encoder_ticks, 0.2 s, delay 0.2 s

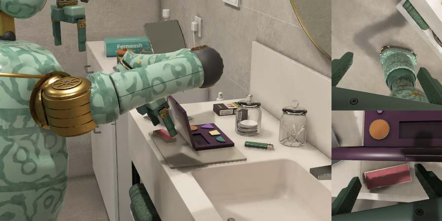R joints 111 23 -104 111 -142 102 76, 520 -85 43, 42 -14 -90, -30 -95 0, 92. L joints 136 50 -97 104 163 -130 103, 453 247 243, 0 0 -100, 0 -100 0, 110. Torso joints 257. Base. Camera -527 -1088 603, 68 65 -33, 69 -73 0
3308,2306,865,3306,429,3211,2910,92,3595,2617,940,3233,3908,571,3217,110,257,0,0,2048

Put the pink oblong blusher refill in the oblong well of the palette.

3291,2303,857,3302,415,3202,2921,92,3596,2617,940,3233,3908,571,3217,110,257,0,0,2048
